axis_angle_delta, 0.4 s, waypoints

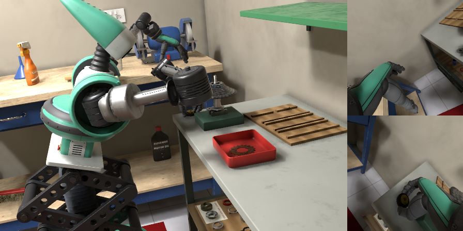R 441 26 836, 0 0 -100, 94 33 0, 36, tips 15 20 124, 24 72 125, 6 72 125, -10 40 66, -22 39 59. L 453 298 985, 0 -1 -100, -100 0 0, 96, tips 15 12 123, 21 -106 124, 4 -106 125, -13 -107 122, -28 -104 102. Base. Camera 109 -1364 1315, 18 93 -32, 97 -22 -12

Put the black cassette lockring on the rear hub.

right position: 0.0 0.0 0.3; gripper: 2.0; thumb: 0.1 1.7 -0.4; index: -0.1 -0.9 -0.1; middle: 0.0 -0.7 -0.3; ring: 0.0 0.0 -0.5; little: 0.1 0.1 -0.3
left position: 0.0 0.0 0.0
base: 0.0 0.0 0.0
